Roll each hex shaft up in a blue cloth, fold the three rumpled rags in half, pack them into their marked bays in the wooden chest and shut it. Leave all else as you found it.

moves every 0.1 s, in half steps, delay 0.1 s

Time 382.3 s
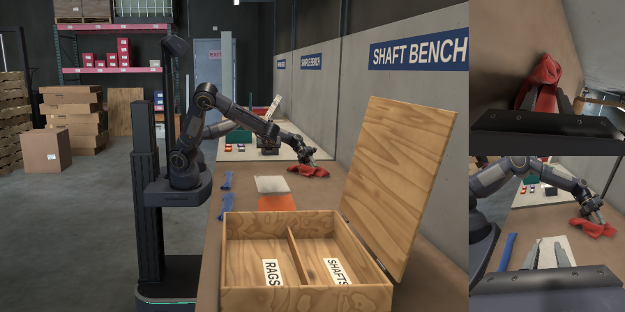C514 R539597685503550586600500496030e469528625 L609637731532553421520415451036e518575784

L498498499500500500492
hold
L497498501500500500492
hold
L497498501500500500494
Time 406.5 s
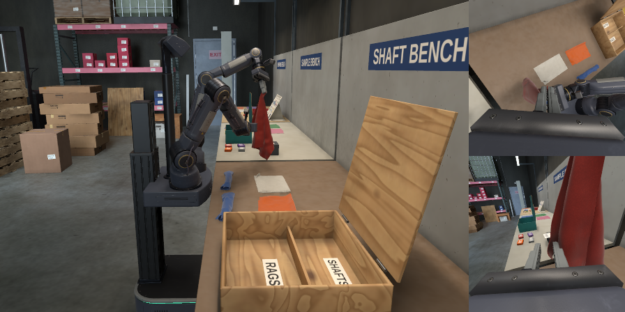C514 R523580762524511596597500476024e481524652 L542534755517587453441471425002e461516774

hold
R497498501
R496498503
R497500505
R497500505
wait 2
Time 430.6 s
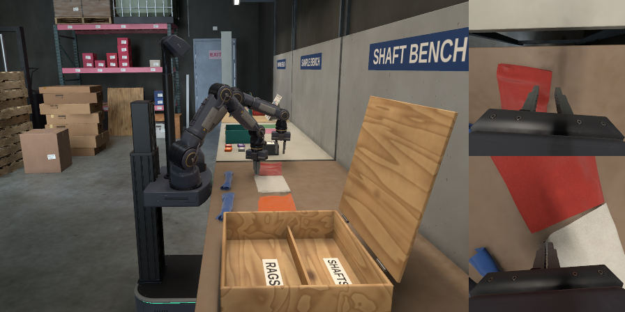C514 R529638725500600500590500456003e482529687 L568626787496600500599504490032e500538766

hold
R498498499
hold
R503494499500498500527 L498498499500500500497
R517480506500492500500 L498502499
R535462516502486501500 L498506499
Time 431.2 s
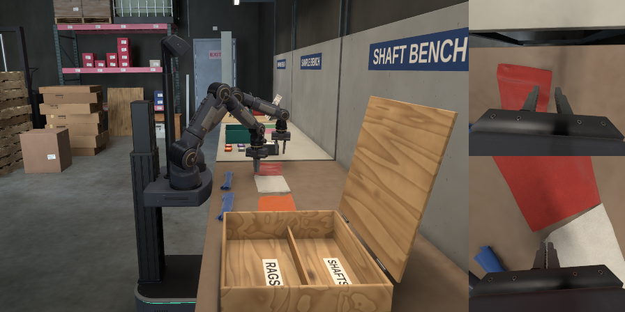C514 R530636725500600500590500457003e482528687 L568626787496600500599504490032e500539766

R544458520502482501500 L498506499
R548462520499482502500 L496506498
R546474519499482502500 L496506498
R548484520502482501500 L498506499
R551494519502482501500 L498506499
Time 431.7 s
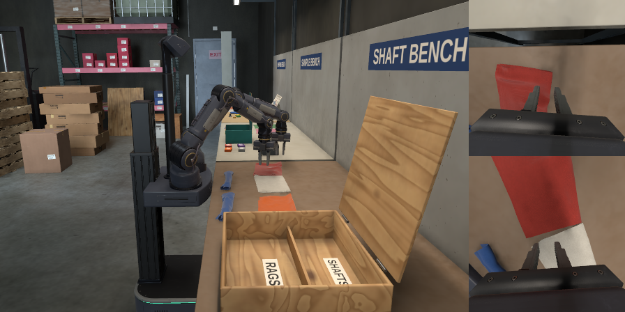C514 R542627730498600500596502471030e488533687 L568629787496600500599504490029e501539766

R553500520502484501500 L498506499
R553506520501486503500 L496506498
R553510518502486501500 L496506498
R555516519502486501500 L497506496
R553520518502486501500 L499506497
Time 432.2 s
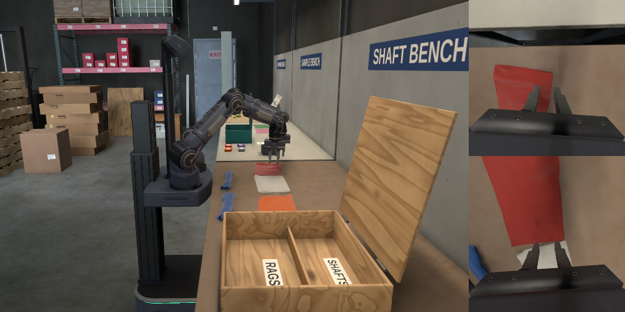C514 R556629736497600501599504485030e499546692 L568631787496600500599504490029e501540766

R533516510
hold
L496496498
hold
R498500499 L498500499
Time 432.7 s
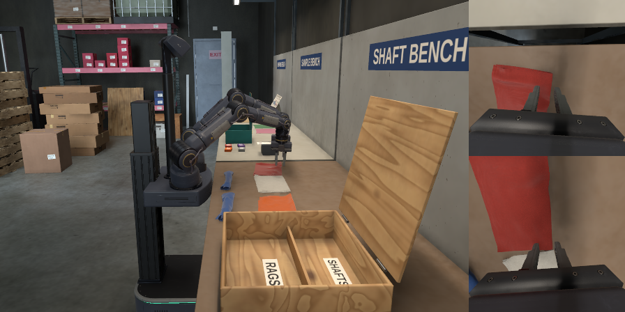C514 R562631738496600501599504490030e502551694 L568631787496600500599504490029e501540766

R498510499 L498510499
R498520499 L498518499
R498524499 L498524499
R498524499 L496524498
R496524498 L496524498
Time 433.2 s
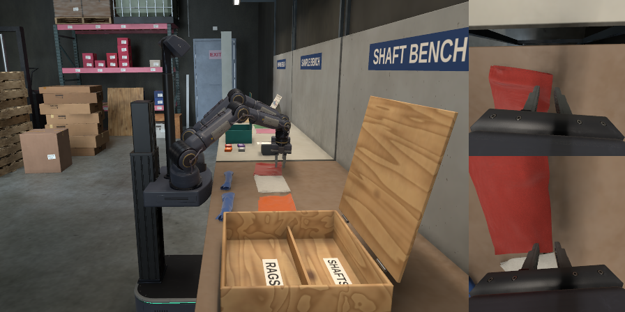C514 R562636738496600501599504490030e503553694 L568636787496600500599504490029e503542766

R497524496 L499524497
R499524497 L499524497
R498522499 L499522497
R498514499 L498512499
hold
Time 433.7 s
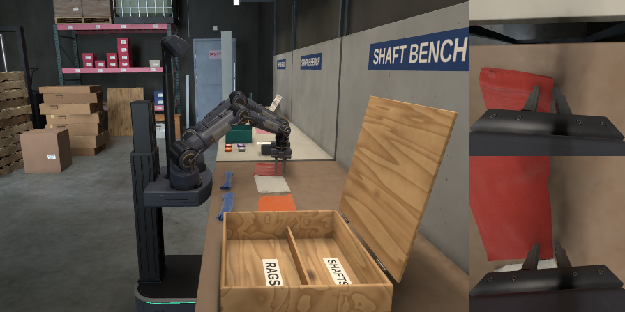C514 R562642738496600501599504490030e504555695 L568642787496600500599504490029e505544766

L498498499
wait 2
R498502499 L498500499
R496504498 L498502499
R496504498 L498504499
R499504497 L496504498
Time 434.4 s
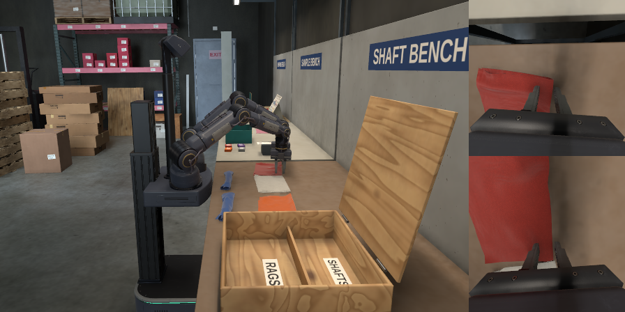C514 R562643738496600501599504490030e505555695 L568643787496600500599504490029e505544766

R499504497 L496504498
R498506499 L498504499
R496506498 L498504499
L498504499
hold
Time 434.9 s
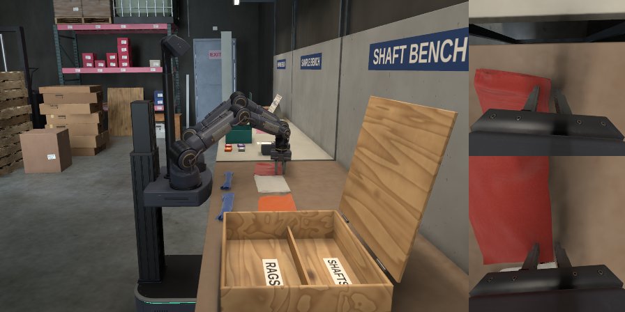C514 R562644738496600501599504490030e505555695 L568644787496600500599504490029e506545766

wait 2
R496506498500500500492 L496504498500500500492
R494504499 L494502499
R492504498 L492502498
R489504499 L489502499
R489504499500500500492 L488502501
R488504501 L488502501500500500492
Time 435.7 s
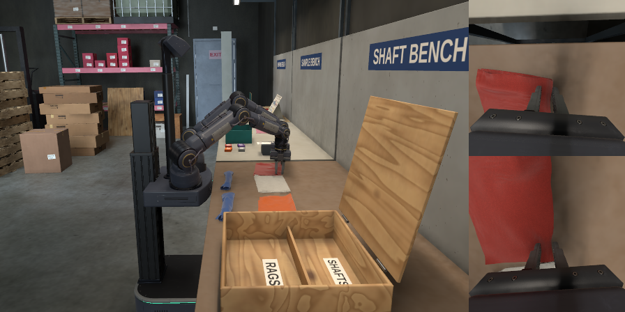C514 R561644738496600501599504490017e504554695 L567644787496600500599504490021e505544766

R489504499500500500493 L488502501
R489504499 L491502500500500500494
R492504498498498499496 L493502501
L493502501500500500497
R495504497500500500497
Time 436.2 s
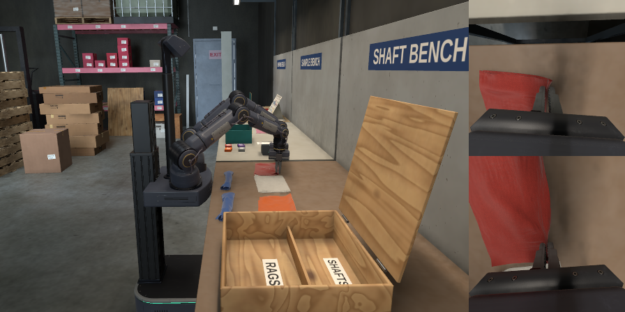C514 R559643738496600501599504490003e503553695 L565644787496600500599504489003e504543766

L497502501500498500497
hold
hold
R496494498 L496490500
R495482497 L496478500
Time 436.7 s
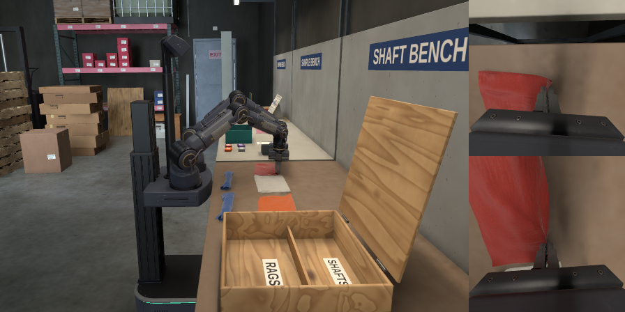C514 R559643738496600501599504490002e503553695 L565644787496600500599504490002e504543766

R494470499 L494466499
R492466498 L494462499
R491464500 L491460500
R488460501 L488460501
R484454501 L482454500
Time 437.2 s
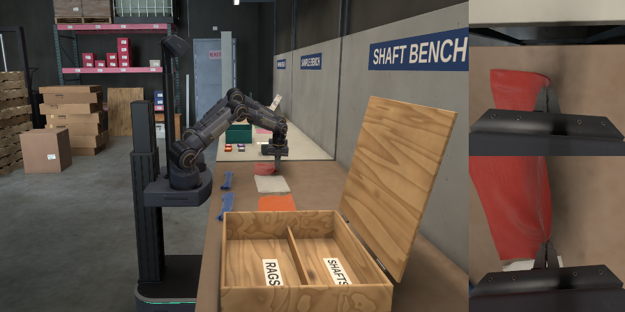C514 R557636739496600501599504490002e501548694 L564635787496600500599504490002e499538766

R478452500 L478452500
R475450501 L475450501
R472448502 L472448502
R470450502 L470450502
R468450501 L468450501
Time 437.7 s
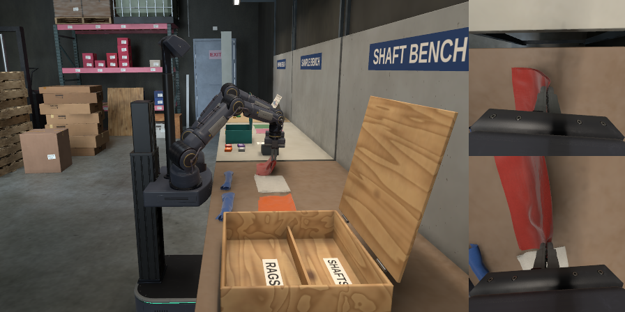C514 R552623739496600501599504490002e495541691 L558623788496600500599504490002e491530767

R465450502 L464450504
R462450503500498500500 L461450502
R457450505 L458450503
R458448503 L458448503
R465448502 L461448502500498500500
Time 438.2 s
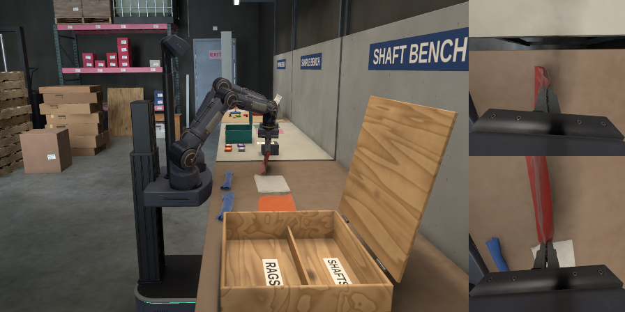C514 R542611741496600501599504490002e487533688 L548610789496600500599504490002e478522770

R474448498 L467448499
R481446488498498499500 L475446487500498500500
R488442471498496499500 L481442472500498500500
R492440453500496500500 L483440453501498498500
R493442438500496500500 L486444439501496498500
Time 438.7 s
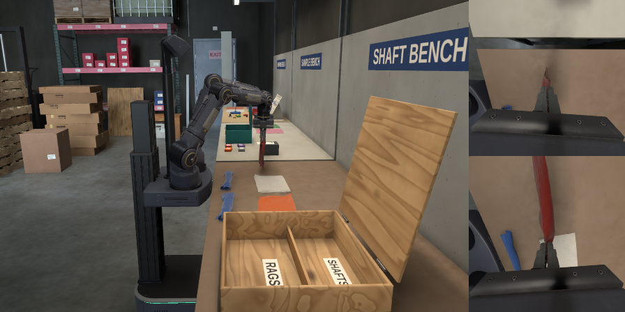C514 R537597737497600500600503492002e482527683 L542596786497600500600503492002e467518771

R493448431 L488450431
R494456429499496497500 L489456429500498500500
R494466429 L489464429498498499500
R494470427 L488470427498498499500
R494474423500498500500 L488474422500498500500
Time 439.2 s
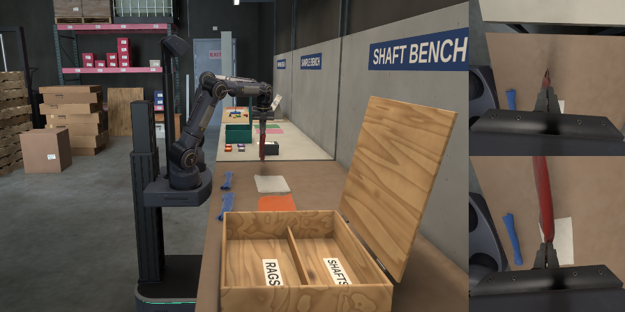C514 R536585720498600500600502495002e475521670 L539585769498600500600502495002e462516768

R495474417 L489476416500498500500
R494476411500498500500e469486455 L488478413
R494476411498498499500 L489478411499498497500
R494478411498496499500 L489478411e498500461
R495482412 L490482414500498500500
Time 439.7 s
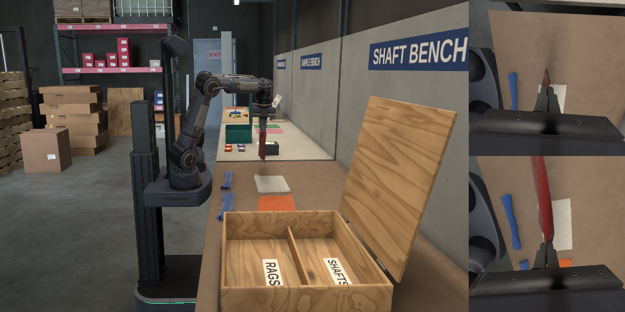C514 R535579698498600500600502497002e468518657 L537579747499600500600501496002e460515761

R495484414 L492484415500498500500
R494484419498498499500 L490486419500498500500
R495486426 L491488426499498497500
R494490432 L490490432
R494492441500498500500 L491492439498498499500
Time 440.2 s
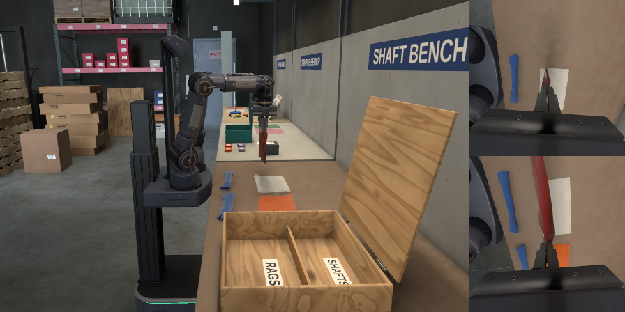C514 R534575677499600499600501498002e462517648 L535576726500600501600500498002e461516751

R495492448 L492494446
R495494453499498497500 L494496454500498500500
R495494457 L493496456
R495496461 L492496462
R495496466 L492496467
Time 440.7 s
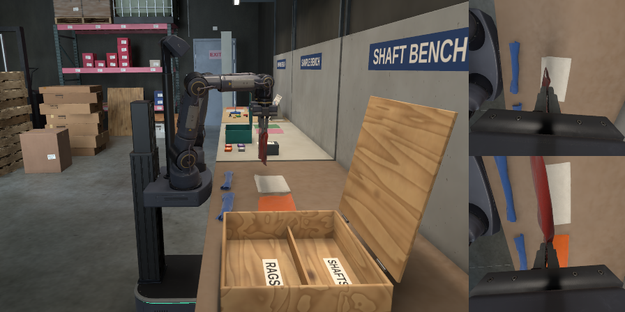C514 R534574664500600499600500500002e458517644 L533574712499600500600501499002e462518745

R497498480500498500500 L495498479
hold
hold
hold
hold
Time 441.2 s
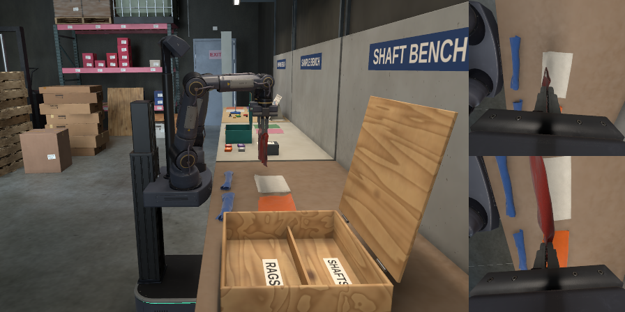C514 R533574660500600499600500500002e457517643 L533574709499600500600501499002e462518743

L498498504
R498498504 L499498506
R497498505
L498500504
hold
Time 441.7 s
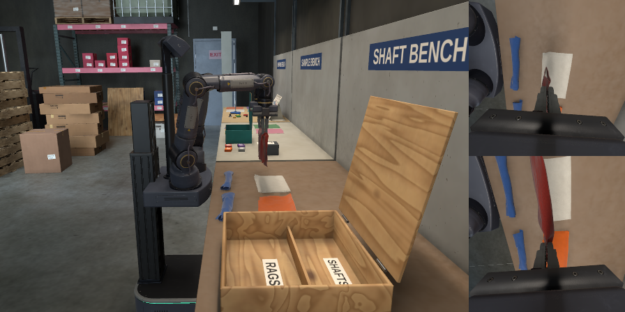C514 R533574660500600499600500500002e457517643 L533574709499600500600501499002e462518744

hold
hold
hold
B500498500
B499494500
B498489500
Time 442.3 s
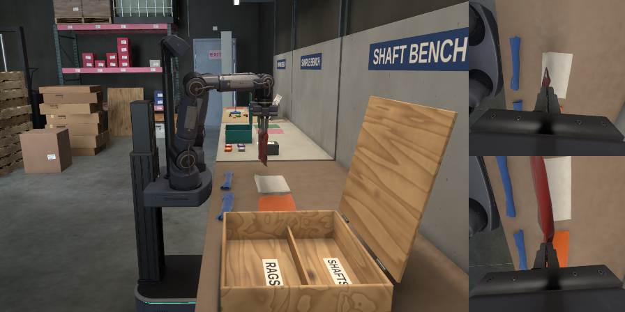C514 R533574660500600499600500500002e457517642 L533574709499600500600501499002e462518743

L496498498501498498500 B498483500
B497477500
B497471500
B496466500
B495460500
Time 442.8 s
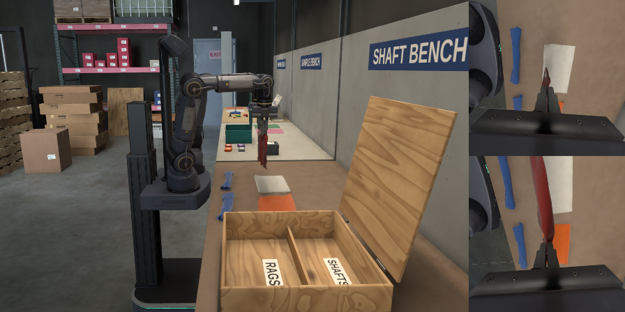C514 R532574647500600499600500500002e455517629 L531574696500600501600500500002e460518730

B494455500
B494451500
B493447500
B492443500
B492439500
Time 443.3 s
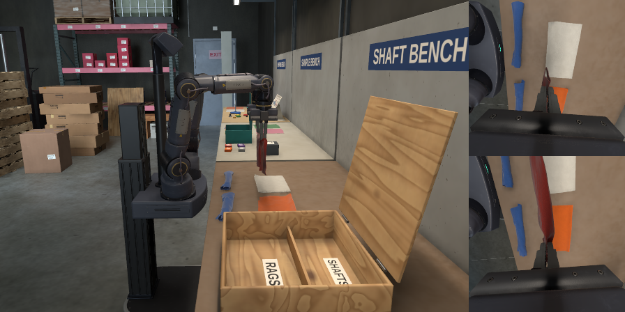C514 R528574621500600499600500500002e452517603 L527574670500600501600500500002e457518704

B492435500
B492432500
B491428500
B490427500
B490424500
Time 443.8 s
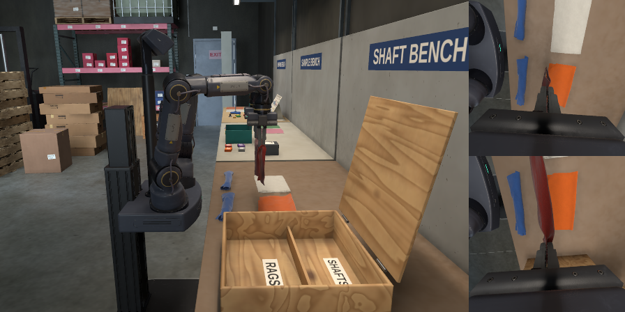C514 R523574585500600499600500500002e447517567 L523574634500600501600500500002e452518668

B490424500
B491424500
B491424500
B490422500
B490423500
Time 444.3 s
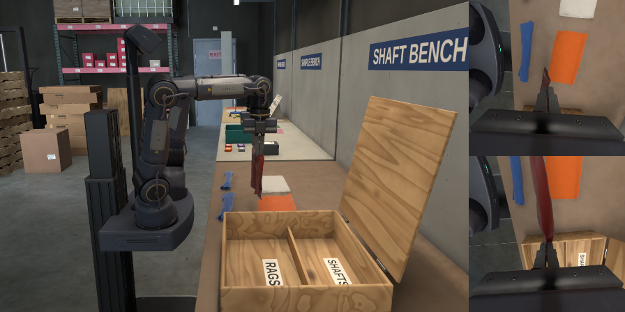C514 R518574545500600499600500500002e442517527 L518574594500600501600500500002e447518628

B490425500
B491428500
B491428500
B491431500
B491433500
